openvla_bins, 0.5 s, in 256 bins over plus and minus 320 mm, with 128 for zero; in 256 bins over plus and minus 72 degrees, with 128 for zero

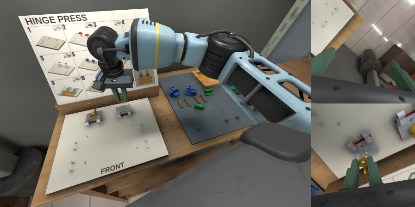R -133 -19 465, 1 67 74, -100 3 -1, 18. L -394 93 161, 0 67 74, -65 56 -51, 110. Base. Head -25 48. Camera 423, 0 -67 -74

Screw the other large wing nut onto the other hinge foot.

125 133 132 128 125 125 0 128 128 128 128 128 128 255 128 128 128 128 128
